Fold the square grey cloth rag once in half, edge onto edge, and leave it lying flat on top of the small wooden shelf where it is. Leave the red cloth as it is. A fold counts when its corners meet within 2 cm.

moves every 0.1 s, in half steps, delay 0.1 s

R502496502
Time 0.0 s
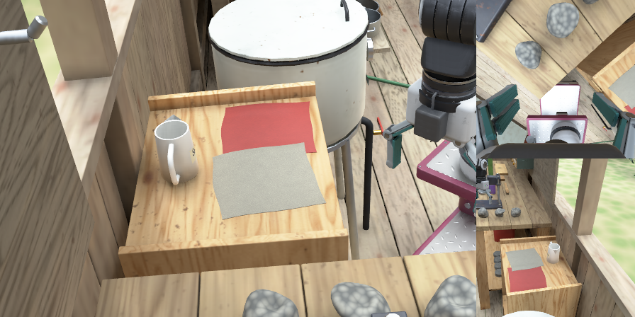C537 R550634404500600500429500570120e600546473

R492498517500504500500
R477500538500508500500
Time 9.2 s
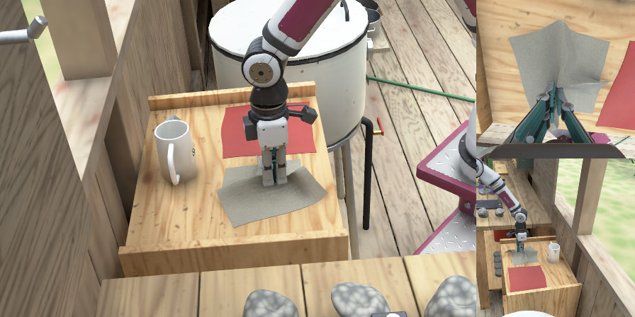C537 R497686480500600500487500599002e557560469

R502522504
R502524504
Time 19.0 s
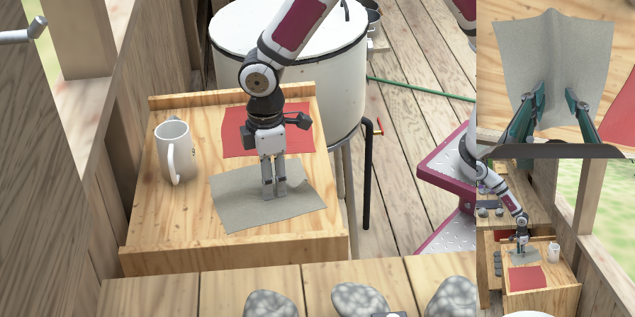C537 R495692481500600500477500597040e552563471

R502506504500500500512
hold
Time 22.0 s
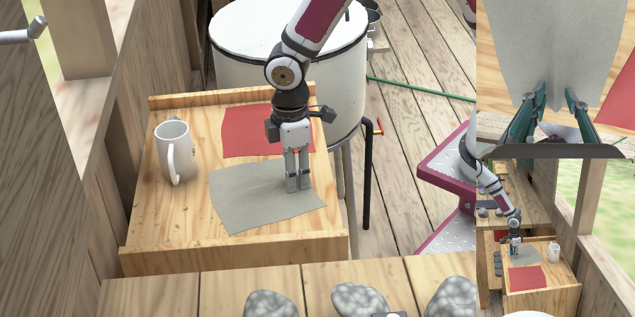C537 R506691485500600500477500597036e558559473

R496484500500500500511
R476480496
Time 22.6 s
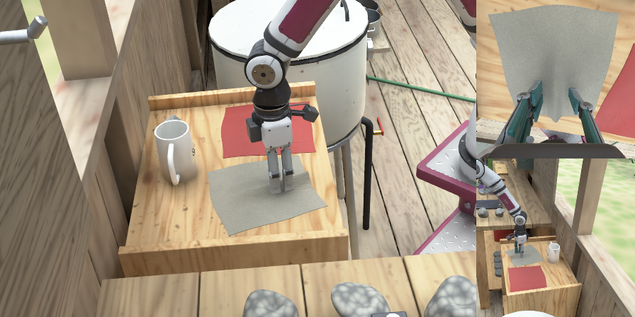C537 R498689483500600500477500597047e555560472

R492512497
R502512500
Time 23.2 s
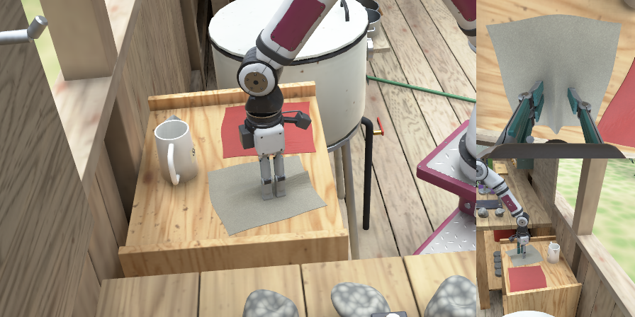C537 R494692482500600500477500597041e552563471

R504506498498500500493
R504506496
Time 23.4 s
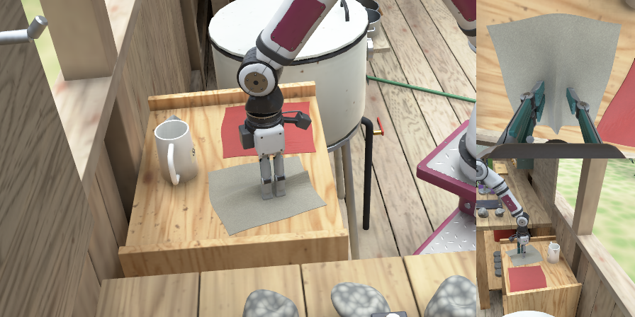C537 R494692482500600500477500597039e552563471

R504506496500500500493
hold
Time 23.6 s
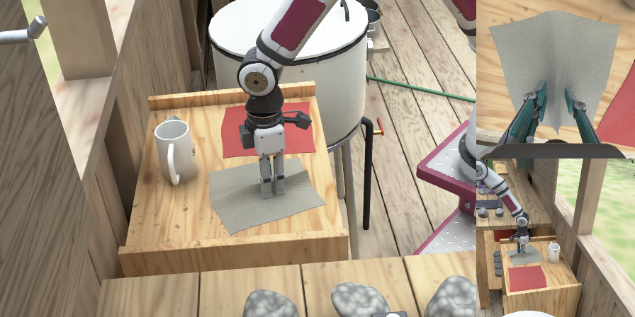C537 R494692481500600500477500597030e552563471

R504506496500500500492
hold
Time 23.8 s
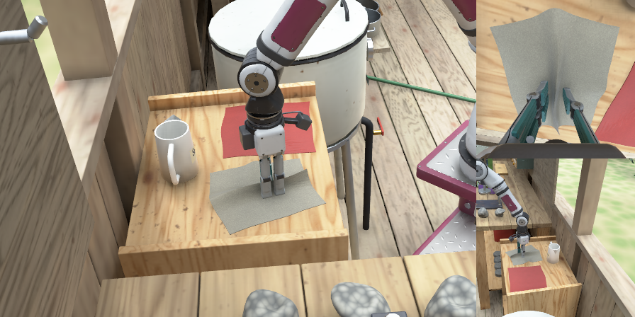C537 R495692481500600500477500597026e552563470

hold
R504506498
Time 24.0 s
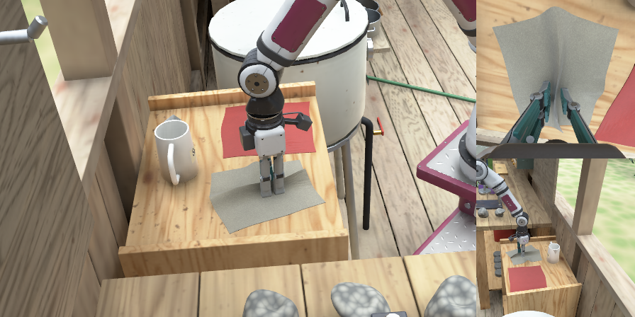C537 R495692481500600500477500597017e552563470

hold
hold
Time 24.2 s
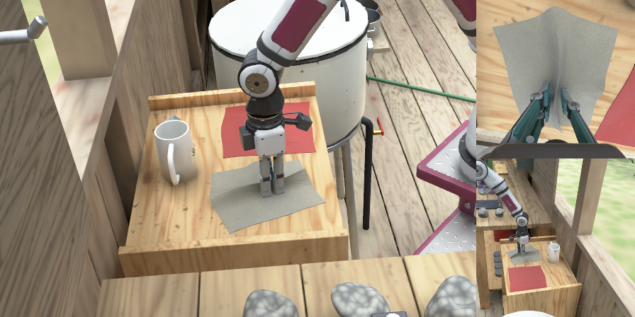C537 R495692481500600500477500597017e552563470

R504506496498498498491
R504508496498498498491
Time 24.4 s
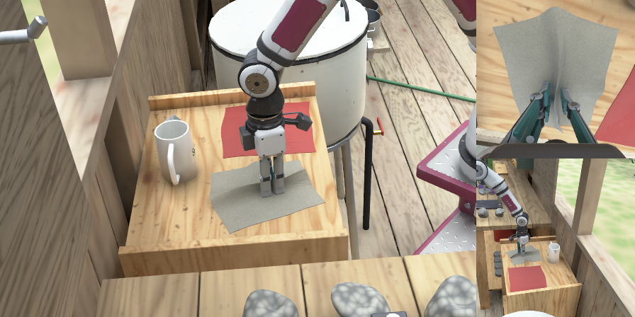C537 R495692481500600500477500597017e552563470

R504508496500500500494
hold
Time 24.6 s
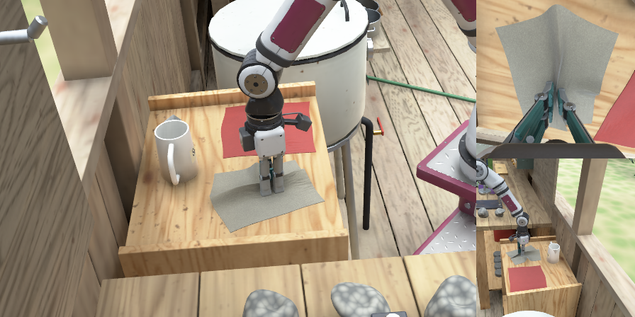C537 R495692480500600500477500597004e552563470

R504506496
R504504496
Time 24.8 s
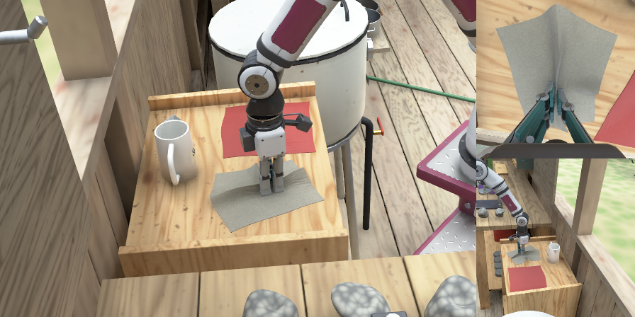C537 R495692480500600500477500597003e552563470

R504496496
R504482496
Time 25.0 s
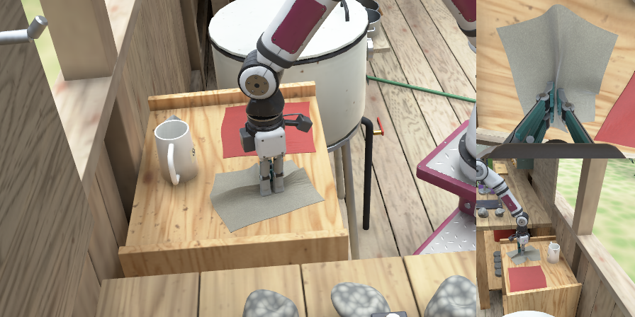C537 R495692480500600500477500597003e552563470

R502468496500500500495
R503462494
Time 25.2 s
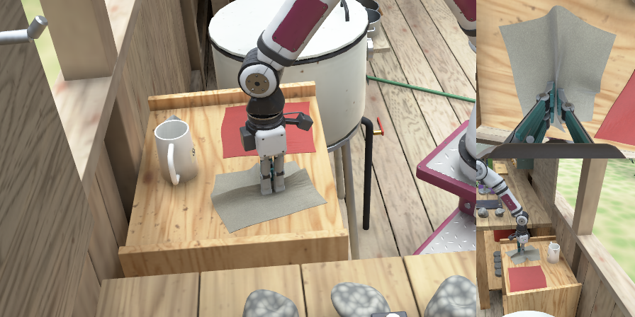C537 R495690479500600500477500597003e553562470

R502472496
R502488500
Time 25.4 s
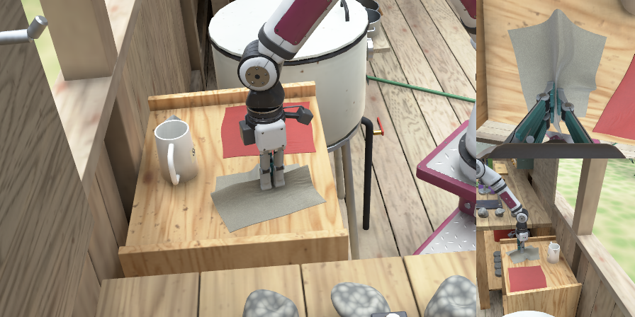C537 R495687479500600500477500597002e555561470

hold
hold
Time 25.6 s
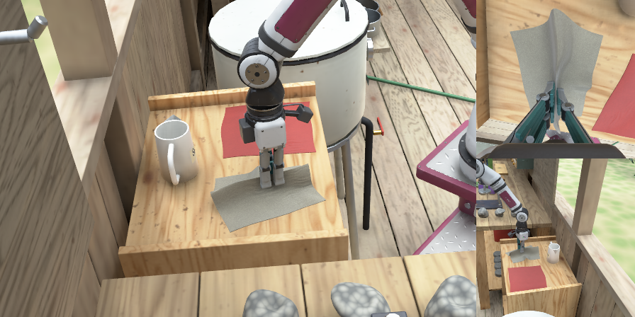C537 R495686479500600500477500597002e556560470

hold
hold
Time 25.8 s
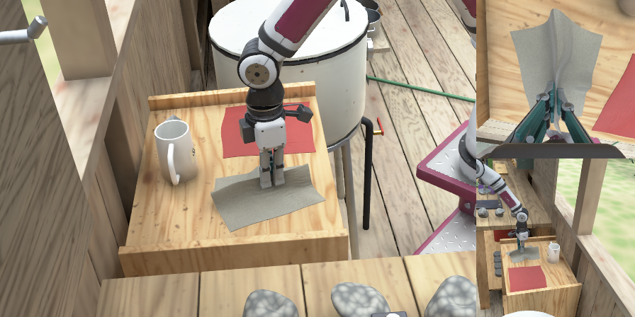C537 R495686479500600500477500597002e556560470

R505468490
R506440482
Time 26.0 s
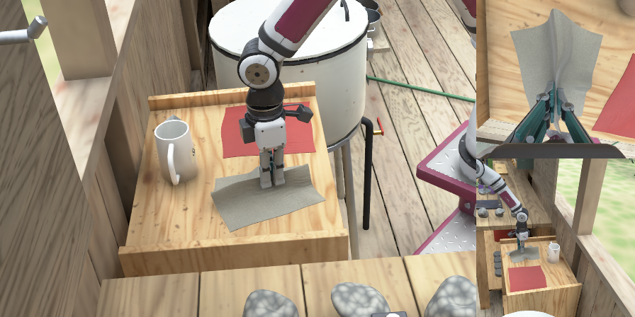C537 R495686478501600500477500597002e556560470

R505432484
R505444488
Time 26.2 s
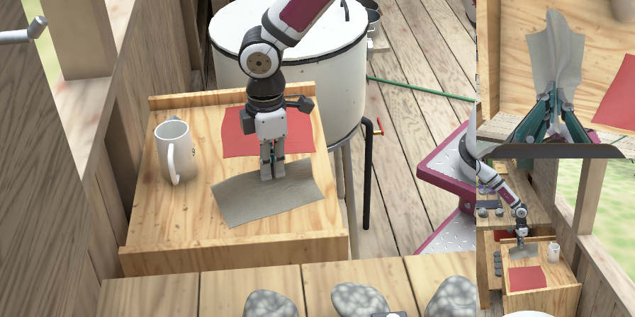C537 R496680477500600500477500597002e560558470

R499470506
R494496526496500500500
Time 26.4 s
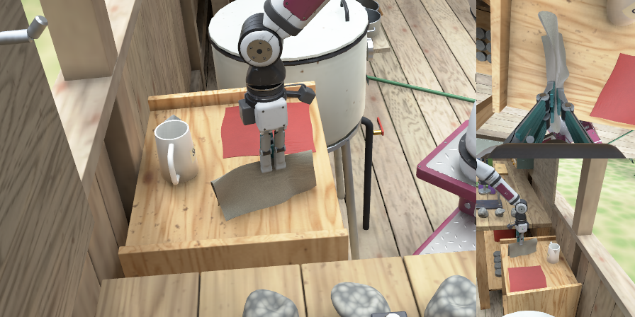C537 R496673475500600500477500597002e564556470

R490520545484500497500
R489532555470500493500
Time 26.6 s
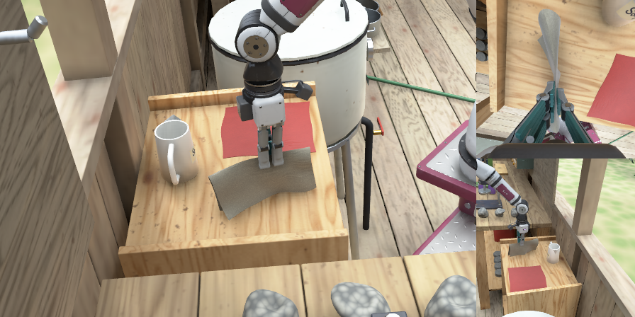C537 R495673478500600499477501597002e564556471

R490540551464500493500
R490540543464500493500
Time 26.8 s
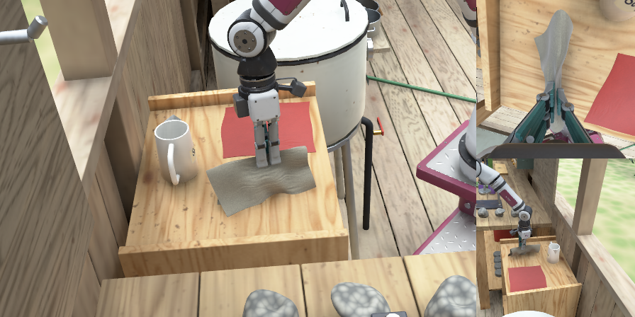C537 R494678485504599486477515596002e558558476

R491536533465500491500
R494528528463500491500
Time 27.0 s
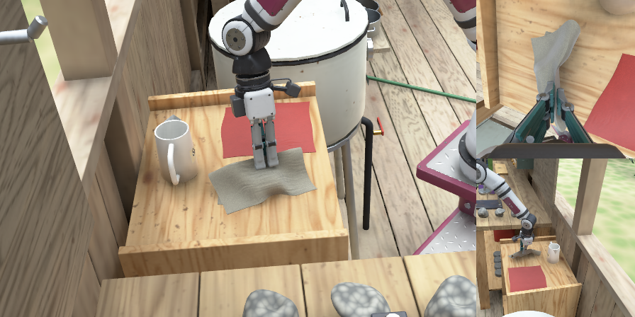C537 R493683489507596473478528593002e552562483

R496520522462500493500
R496516520462500493500e457546559
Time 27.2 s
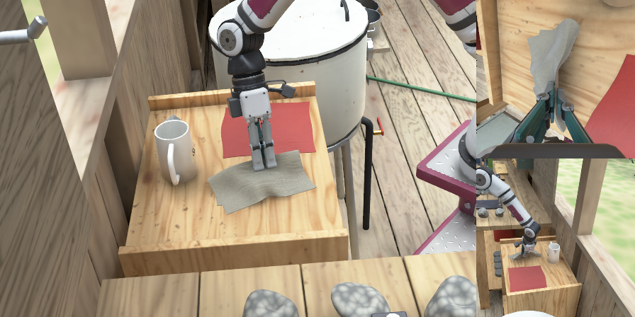C537 R492686492510591460479541589002e546567491

R496512518463500491500
R499508516465500491500
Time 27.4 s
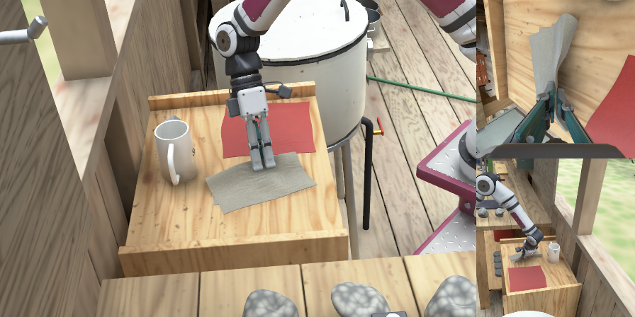C537 R492688494513584448480554582002e541572497

R499504516464500493500
R499502514462502493500
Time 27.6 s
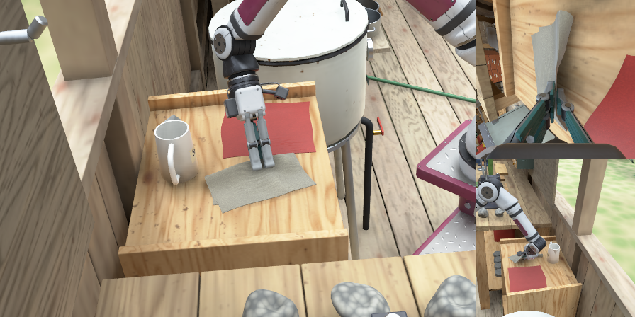C537 R491689495515578440482562576002e537577503

R499502512463502491500
R499500508467500491500
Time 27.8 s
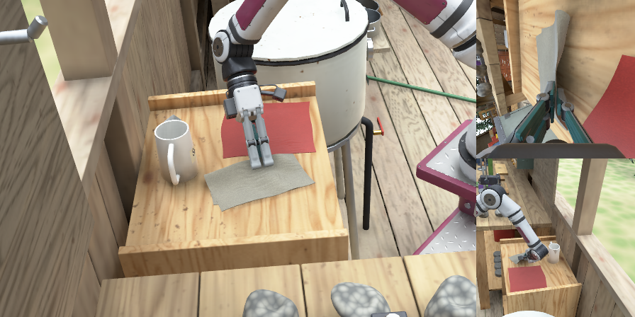C537 R491690497517566427485575564002e534583510

R502498504478500496500
R502498502492500499500
